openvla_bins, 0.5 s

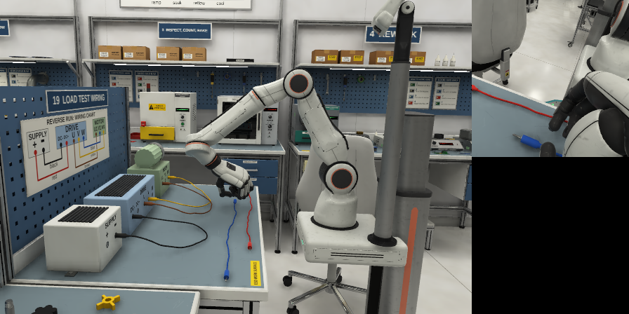R -3 164 1445, 0 84 54, 100 1 -2, 8, tips 24 46 155, 25 89 157, 9 62 105, -14 57 94, -30 55 84. Base. Camera 467, 2 -98 -19

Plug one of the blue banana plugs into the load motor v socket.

126 150 149 128 128 128 16 128 128 128 128 128 128 128 128 128 128 128 128 128 128 128 128 128 128
